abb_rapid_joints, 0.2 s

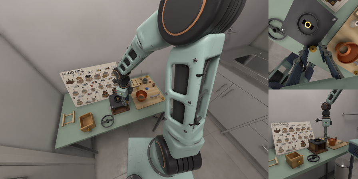R joints -8 20 26 125 -15 37 -24, 359 196 120, 1 0 -100, 93 -36 1, 36. Torso joints 378. Base. Camera -3 135 690, 64 0 -77, 0 -100 0
MoveAbsJ [-8.4,20.5,25.7,125.3,-15.4,36.7,-23.8], vmax, fine, tool0;
g_MoveTo 36.4;
Set_torso [378.3];
Set_base [0.0,0.0,0.0];

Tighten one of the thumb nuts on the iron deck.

MoveAbsJ [-2.7,21.6,32.1,125.7,-19.4,37.0,-48.0], vmax, fine, tool0;
Set_base [-0.1,0.1,0.0];
